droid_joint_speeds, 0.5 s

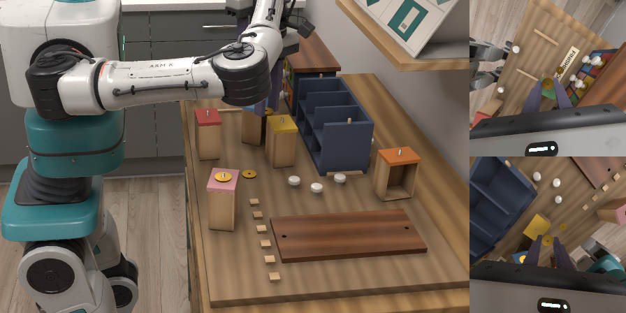R joints 98 18 -81 91 98 -101 -50, 446 -43 159, -1 0 -100, -83 -56 1, 30. L joints 114 52 -103 101 -75 94 -5, 455 270 157, -1 1 -100, 79 61 0, 31. Torso joints 388. Base. Camera 209 -1181 724, 13 85 -51, 99 -14 2

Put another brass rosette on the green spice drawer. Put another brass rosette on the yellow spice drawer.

[-0.02, -0.11, -0.01, -0.32, -0.08, 0.00, -0.40, 1.00, -0.04, -0.15, 0.01, -0.10, 0.01, -0.05, 0.27, 1.00, 0.000, 0.000, 0.000, 0.000]
